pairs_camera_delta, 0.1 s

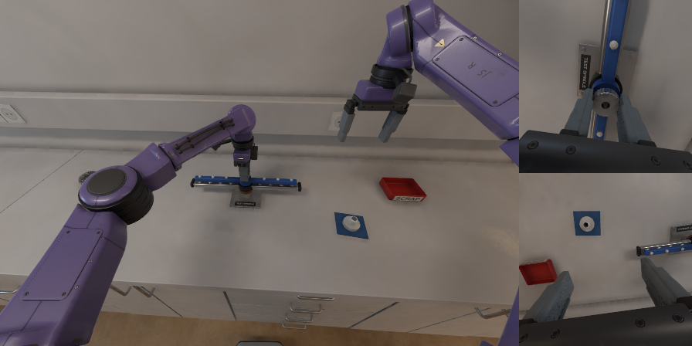R 258 -93 458, 0 74 67, -100 -1 1, 94. L -52 3 666, 0 74 68, 10 -67 73, 35. Base. Camera 572, 0 -74 -67

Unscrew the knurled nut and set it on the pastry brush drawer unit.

R: position x=-1 y=+0 z=+0 rotation rx=+0.0 ry=+0.0 rz=+0.0 | L: position x=-2 y=+1 z=+0 rotation rx=-0.5 ry=-29.6 rz=-26.9 grip=-10 | base forward=+0 left=+0 turn_left=+0.0
